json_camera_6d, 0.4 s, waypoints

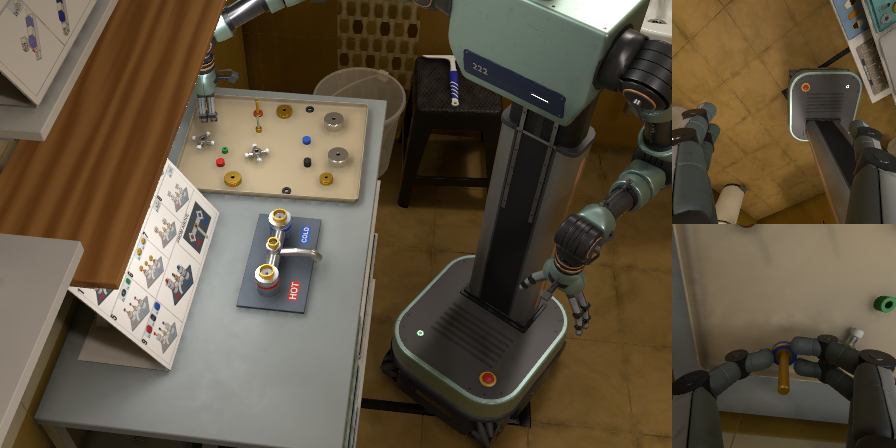R -319 -281 2022, 0 65 76, 7 76 -64, 16, tips 0 -18 130, 12 14 130, -12 16 131. L 461 174 1690, 0 64 77, -72 -54 44, 126, tips 0 75 145, 12 -74 147, -12 -74 147. Base. Camera 2244, -1 -65 -76
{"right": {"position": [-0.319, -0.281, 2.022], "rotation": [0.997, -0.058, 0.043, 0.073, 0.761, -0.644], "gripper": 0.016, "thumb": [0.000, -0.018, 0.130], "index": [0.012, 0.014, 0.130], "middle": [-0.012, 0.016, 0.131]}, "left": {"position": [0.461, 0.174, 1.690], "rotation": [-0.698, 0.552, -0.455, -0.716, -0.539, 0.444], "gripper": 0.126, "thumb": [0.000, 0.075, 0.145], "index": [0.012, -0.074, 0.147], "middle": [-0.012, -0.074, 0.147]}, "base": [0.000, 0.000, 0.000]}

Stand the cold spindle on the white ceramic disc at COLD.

{"right": {"position": [-0.246, -0.191, 1.907], "rotation": [0.945, -0.253, 0.209, 0.328, 0.716, -0.616], "gripper": 0.001, "thumb": [0.000, -0.014, 0.127], "index": [0.012, 0.011, 0.129], "middle": [-0.012, 0.011, 0.128]}, "left": {"position": [0.461, 0.174, 1.690], "rotation": [-0.698, 0.553, -0.455, -0.716, -0.540, 0.443], "gripper": 0.126, "thumb": [0.000, 0.075, 0.145], "index": [0.012, -0.074, 0.147], "middle": [-0.012, -0.074, 0.147]}, "base": [0.000, 0.000, 0.000]}
